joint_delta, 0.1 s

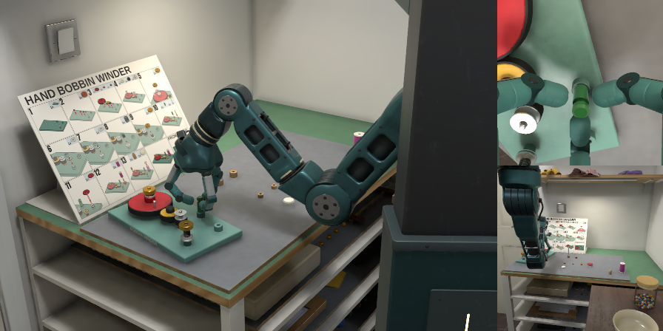R joints -71 28 110 10 -97 165, 221 448 53, 5 3 -100, -1 -100 -3, 23, tips 0 -20 136, 18 10 136, -17 10 136. Torso joints 614. Base. Camera -954 266 664, 91 6 -40, 6 -100 -2

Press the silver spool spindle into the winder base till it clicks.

R508542514507443506501t500500500i500500500m500500500
